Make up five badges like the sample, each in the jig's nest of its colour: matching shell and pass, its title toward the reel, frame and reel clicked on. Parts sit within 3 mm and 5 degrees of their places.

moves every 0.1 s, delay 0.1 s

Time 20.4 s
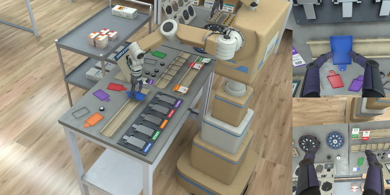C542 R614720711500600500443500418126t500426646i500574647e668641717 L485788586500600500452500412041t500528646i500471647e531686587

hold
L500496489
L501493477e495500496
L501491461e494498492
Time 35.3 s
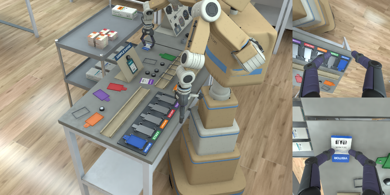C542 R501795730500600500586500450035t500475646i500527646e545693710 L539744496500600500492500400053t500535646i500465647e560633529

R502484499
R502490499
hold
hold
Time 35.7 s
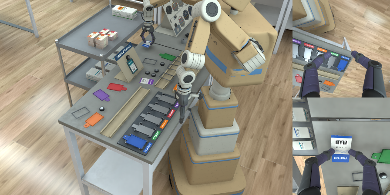C542 R501789730500600500586500450035t500475646i500527646e546689712 L539744496500600500492500400053t500535646i500465647e560633529

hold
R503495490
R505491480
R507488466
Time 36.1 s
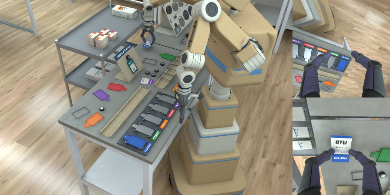C542 R502788727500600500586500450035t500475646i500527646e547689713 L539744496500600500492500400053t500535646i500465647e560633529

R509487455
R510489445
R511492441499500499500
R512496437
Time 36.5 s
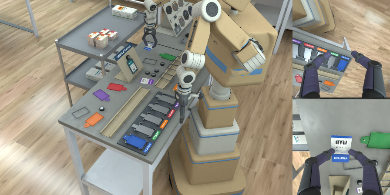C542 R506784705499600501586501450035t500475646i500527646e551685716 L539744496500600500492500400053t500535646i500465647e560633529

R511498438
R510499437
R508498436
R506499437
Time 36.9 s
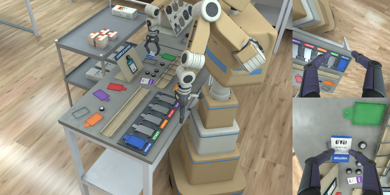C542 R509783683500600500586500450035t500475646i500527646e546686713 L539744496500600500492500400053t500535646i500465647e560633529

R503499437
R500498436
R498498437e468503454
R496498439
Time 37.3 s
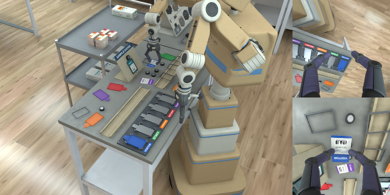C542 R510783657500600500586500450035t500475646i500527646e535688700 L539744496500600500492500400053t500535646i500465647e560633529

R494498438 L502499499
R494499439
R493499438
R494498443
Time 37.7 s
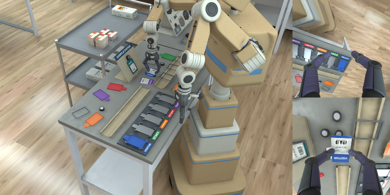C542 R507784628501600500586499450035t500475646i500527646e523690673 L539744495500600500492500400053t500535646i500465647e560633529

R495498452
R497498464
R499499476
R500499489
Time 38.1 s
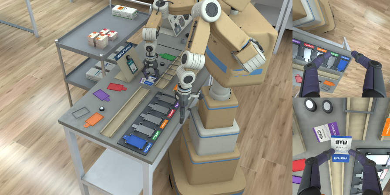C542 R506783613501600500586499450035t500475646i500527646e522691659 L539744495500600500492500400053t500535646i500465647e560633529

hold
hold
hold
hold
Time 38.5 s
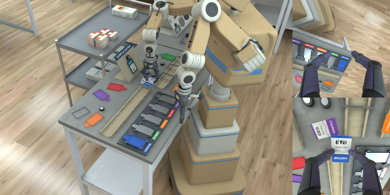C542 R505783611500600500586499450035t500475646i500527646e522691657 L539744495500600500492500400053t500535646i500465647e560633529

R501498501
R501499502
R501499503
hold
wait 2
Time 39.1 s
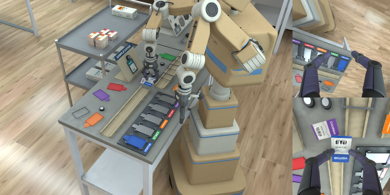C542 R505784612500600500586499450035t500475646i500527646e522691657 L539744495500600500492500400053t500535646i500465647e560633529

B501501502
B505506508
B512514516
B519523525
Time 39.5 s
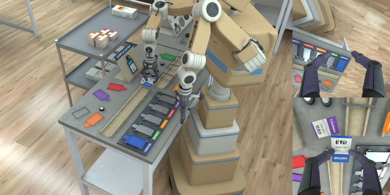C542 R504783609500600499587499451035t500475646i500527646e520691656 L540744493500600500493500400053t500535646i500465647e560633528

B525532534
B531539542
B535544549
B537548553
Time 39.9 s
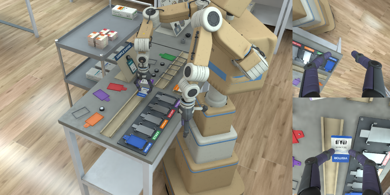C542 R493784582500600500592499460035t500475646i500527646e507691633 L541744471500600500504500400053t500535646i500465647e557633510

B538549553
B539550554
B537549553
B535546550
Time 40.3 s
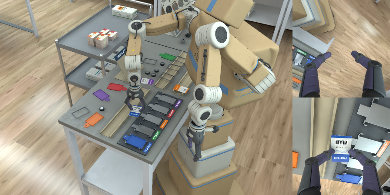C542 R484784542500600500597499475035t500475646i500527646e489691595 L548744439500600500519500402053t500535646i500465647e558633481

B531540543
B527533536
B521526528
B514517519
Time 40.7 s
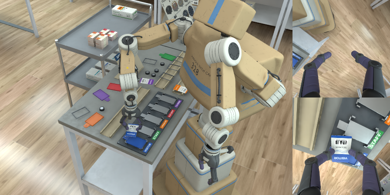C542 R481784509500600500599500487035t500475646i500527646e479691561 L557745414500600500530500405053t500535646i500465647e562633456

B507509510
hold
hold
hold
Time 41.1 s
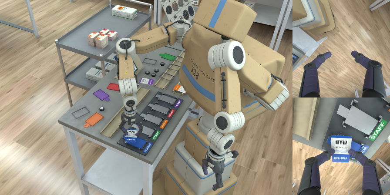C542 R480783503500600500599500489035t500475646i500527646e476691551 L559744410500600500533500406053t500535646i500465647e564633450

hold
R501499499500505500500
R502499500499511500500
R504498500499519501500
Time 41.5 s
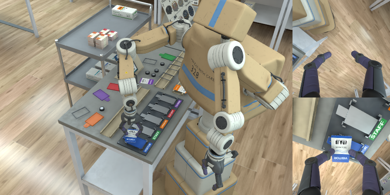C542 R481784503501600500599499485035t500475646i500527646e477692551 L559745410500600500533500406053t500535646i500465647e564633450

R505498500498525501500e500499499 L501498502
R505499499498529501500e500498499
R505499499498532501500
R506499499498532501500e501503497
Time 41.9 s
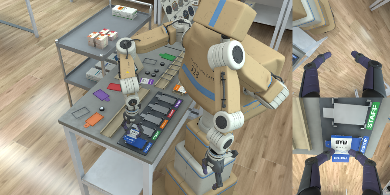C542 R482784502499600497587500450035t500475646i500527646e477692552 L559744410500600500533500406053t500535646i500465647e564633450

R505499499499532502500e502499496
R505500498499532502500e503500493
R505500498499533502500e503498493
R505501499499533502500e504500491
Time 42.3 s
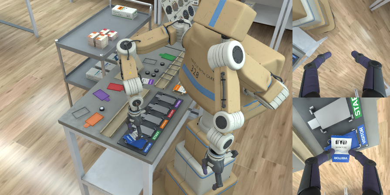C542 R484784501495600497555500416035t500475646i500527646e477692551 L559744410500600500533500406053t500535646i500465647e564633450

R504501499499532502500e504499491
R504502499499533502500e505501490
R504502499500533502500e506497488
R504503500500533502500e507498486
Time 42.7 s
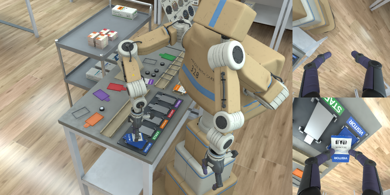C542 R485785501491600499511500401035t500475646i500527646e479692547 L559744410500600500533500406053t500535646i500465647e564633450

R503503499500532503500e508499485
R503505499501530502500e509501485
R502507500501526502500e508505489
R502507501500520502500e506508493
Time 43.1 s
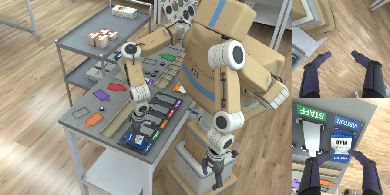C542 R486787500489599505467501405035t500475646i500527646e482691542 L559744410500600500533500406053t500535646i500465647e564633450

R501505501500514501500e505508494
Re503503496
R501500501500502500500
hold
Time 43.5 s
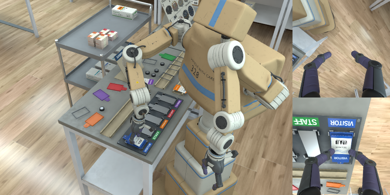C542 R486790500489599507452501412035t500475646i500527646e484694540 L559744410500600500533500406053t500535646i500465647e564633450

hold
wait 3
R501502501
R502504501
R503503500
